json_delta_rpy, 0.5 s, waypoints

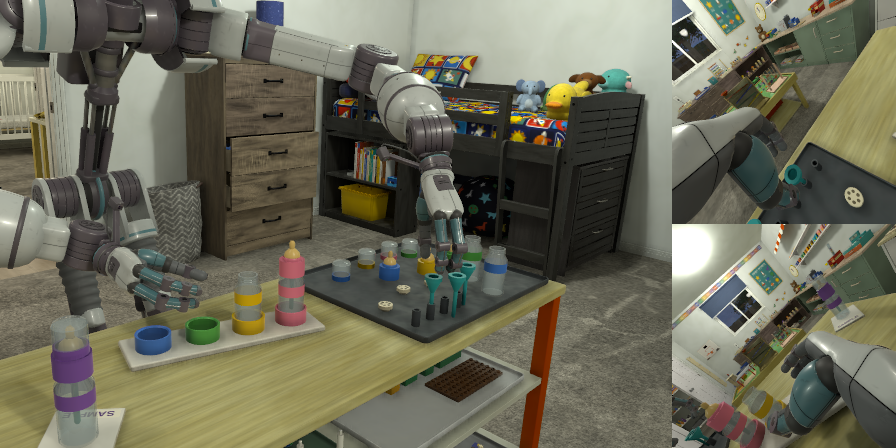R 556 -131 99, 64 73 -25, 75 -66 0, 73, tips 21 11 154, 30 104 155, 6 105 154. L 816 249 138, 0 0 -100, -87 50 1, 62, tips 21 -16 154, 30 -99 155, 5 -99 154. Base. Camera 1442 -705 509, -66 70 -27, 72 69 4

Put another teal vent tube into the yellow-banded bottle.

{"right": {"position": {"x": 0.1, "y": 0.0, "z": 0.0}, "thumb": {"thumb_x": 0.0, "thumb_y": -0.1, "thumb_z": 0.0}, "index": {"index_x": 0.0, "index_y": 0.2, "index_z": 0.0}, "middle": {"middle_x": 0.1, "middle_y": -0.2, "middle_z": 0.0}}, "left": {"position": {"x": -3.1, "y": -0.7, "z": -26.0}, "grip": 0.42, "thumb": {"thumb_x": 1.1, "thumb_y": -12.2, "thumb_z": -1.0}, "index": {"index_x": 0.0, "index_y": 7.9, "index_z": -1.0}, "middle": {"middle_x": 0.0, "middle_y": 3.9, "middle_z": 0.0}}}
